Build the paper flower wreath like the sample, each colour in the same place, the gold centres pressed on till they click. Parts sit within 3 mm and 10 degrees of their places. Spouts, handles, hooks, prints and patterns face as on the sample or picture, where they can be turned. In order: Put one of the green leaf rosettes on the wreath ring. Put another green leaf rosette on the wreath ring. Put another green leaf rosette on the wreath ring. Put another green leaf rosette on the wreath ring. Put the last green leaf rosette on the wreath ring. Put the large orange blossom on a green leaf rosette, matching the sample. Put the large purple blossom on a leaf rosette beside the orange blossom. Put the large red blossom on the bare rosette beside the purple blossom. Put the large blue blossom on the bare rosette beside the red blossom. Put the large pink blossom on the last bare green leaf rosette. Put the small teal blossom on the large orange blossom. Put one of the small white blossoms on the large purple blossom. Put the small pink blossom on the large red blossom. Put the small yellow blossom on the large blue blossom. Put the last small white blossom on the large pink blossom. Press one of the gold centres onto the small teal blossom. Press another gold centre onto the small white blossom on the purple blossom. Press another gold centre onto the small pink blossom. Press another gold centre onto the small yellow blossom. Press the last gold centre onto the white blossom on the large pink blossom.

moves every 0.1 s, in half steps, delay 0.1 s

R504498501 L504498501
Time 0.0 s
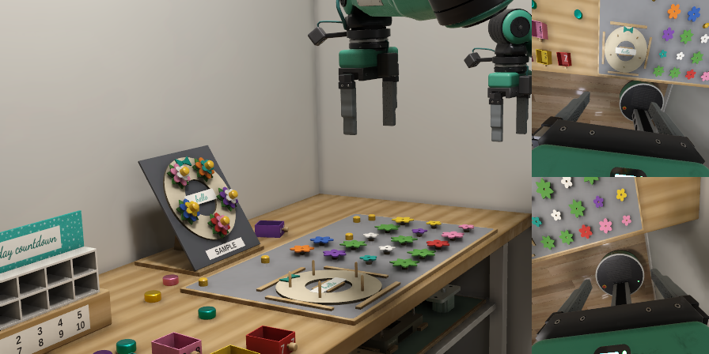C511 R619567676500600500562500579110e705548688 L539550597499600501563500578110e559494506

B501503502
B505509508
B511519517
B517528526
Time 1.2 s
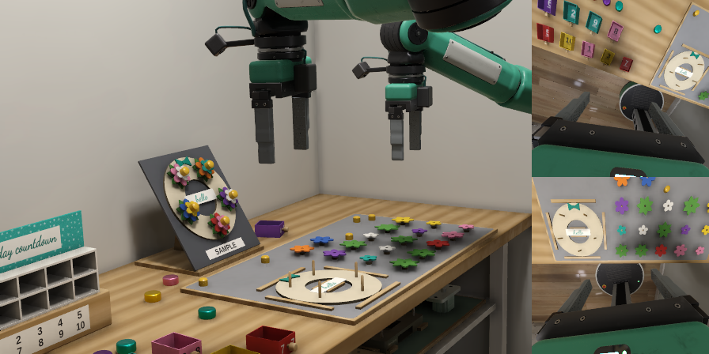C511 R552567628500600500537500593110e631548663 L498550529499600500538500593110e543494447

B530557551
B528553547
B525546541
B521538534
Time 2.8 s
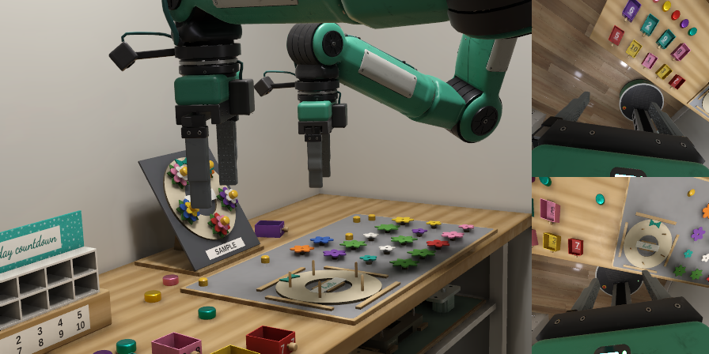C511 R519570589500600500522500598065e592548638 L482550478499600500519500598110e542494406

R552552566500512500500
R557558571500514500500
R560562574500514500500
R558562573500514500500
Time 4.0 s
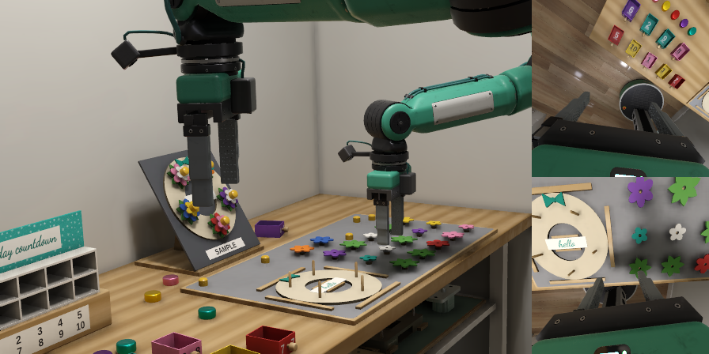C511 R554608632500600500549500587063e641534661 L482550478499600500519500598110e542494406

R534534542500510500500
R521520525502506500500
R512508513 L502498500
R505502503500502500500
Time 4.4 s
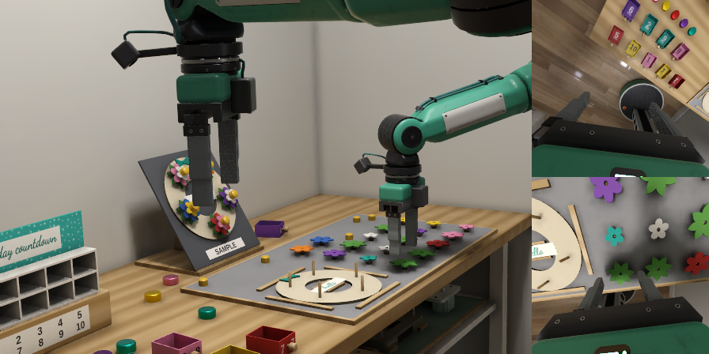C511 R558614638500600500553500585063e645532662 L482550478499600500519500598110e542494406

R502500500
hold
hold
R502504500
R502508498
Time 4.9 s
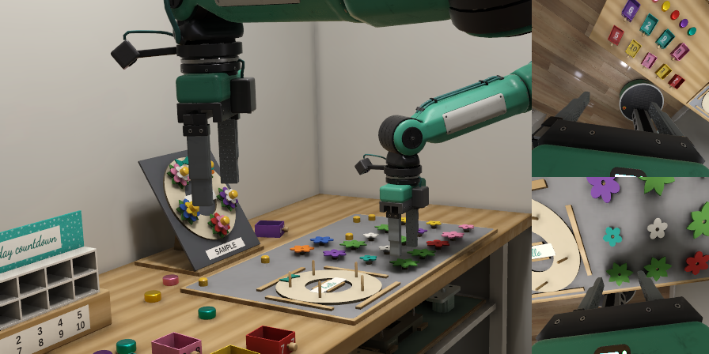C511 R559614639500600500554500584063e645532662 L482550478499600500519500598110e542494406

R504514499
R504516499
R502518498
R502516498
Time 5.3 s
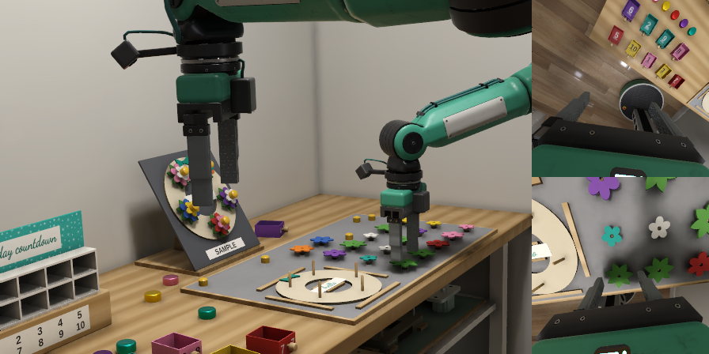C511 R559617638500600500554500584063e645533661 L482550478499600500519500598110e542494406

R502514500
R502510500
R502508500
hold
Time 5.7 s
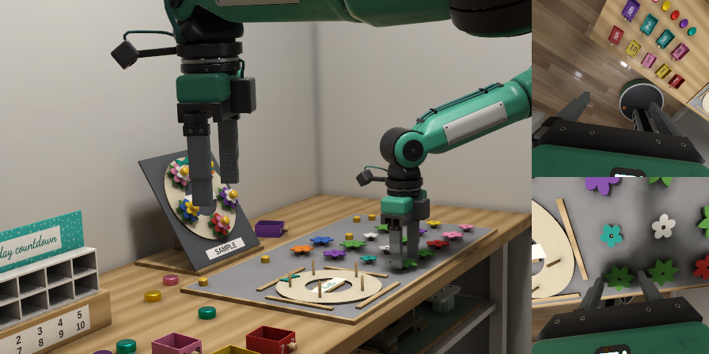C511 R559620638500600500554500584063e644533660 L482550478499600500519500598110e542494406

hold
R500498500500500500486
hold
hold
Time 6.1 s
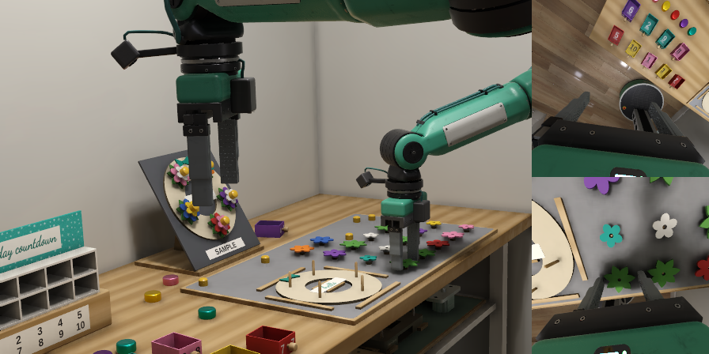C511 R559620638500600500554500584053e644533660 L482550478499600500519500598110e542494406

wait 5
R504498501
hold
hold
hold
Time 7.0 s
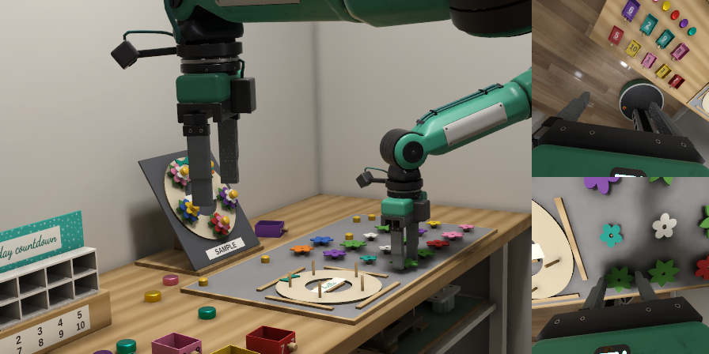C511 R559620638500600500554500584053e644533660 L482550478499600500519500598110e542494406

R502484500
R500466500
R490452500
R476452495
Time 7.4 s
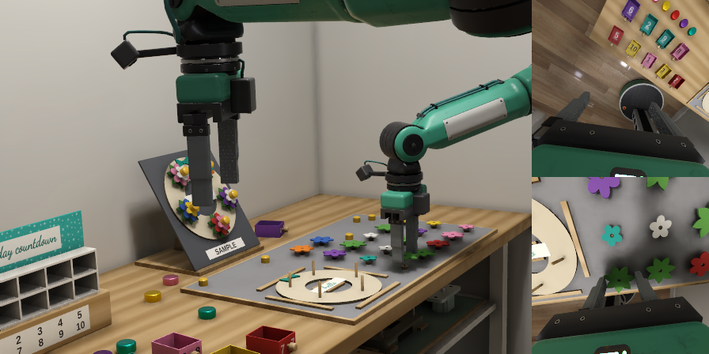C511 R558614638500600500554500584053e645532661 L482550478499600500519500598110e542494406

R453464490e461514502
R431482488500502502500e438528491
R411494484
R404498482500502500500
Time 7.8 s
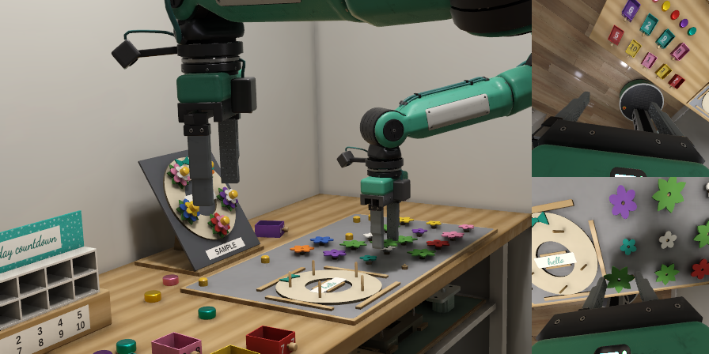C511 R545609636500600500555500584053e634537660 L482550478499600500519500598110e542494406

R400498479
R402500482
R409502483502502502500
R421504486
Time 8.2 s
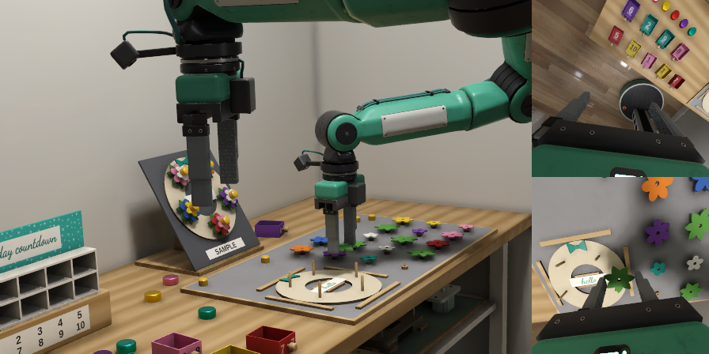C511 R524610632500600500555500583053e615544654 L482550478499600500519500598110e542494406

R445504489
R467502493
R486500497
hold
